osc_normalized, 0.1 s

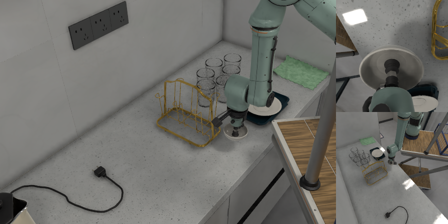R 440 324 68, 0 0 -100, 71 71 0, 0. Camera -520 588 955, 78 -3 -62, -7 -100 -5

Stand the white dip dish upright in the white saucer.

[0.114, -0.085, 0.022, 0.000, 0.000, 0.000, 1.00]
